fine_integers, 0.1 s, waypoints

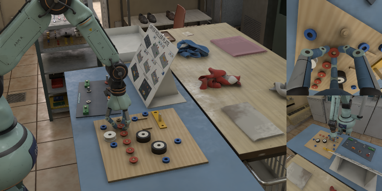R 452 38 884, 0 0 -100, 100 -10 0, 26, tips 0 -22 146, 17 10 147, -19 11 146. Base. Camera 260 -1212 1685, 20 86 -47, 97 -25 -4
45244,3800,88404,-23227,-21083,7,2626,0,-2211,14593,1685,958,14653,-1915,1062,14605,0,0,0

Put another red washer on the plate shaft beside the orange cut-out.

45254,3805,88411,-23320,-20983,8,1062,0,-1464,14351,625,407,14184,-762,485,14143,-6,-1,2
